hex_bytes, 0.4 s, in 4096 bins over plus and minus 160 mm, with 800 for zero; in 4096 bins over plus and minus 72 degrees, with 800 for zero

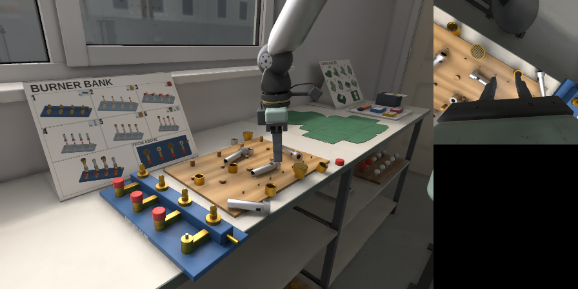R 155 253 600, 11 99 -3, -22 0 -98, 41. Base. Camera 358, 0 36 93, 100 -1 0

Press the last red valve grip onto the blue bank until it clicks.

BC73F98DB8088447CEA15800800800
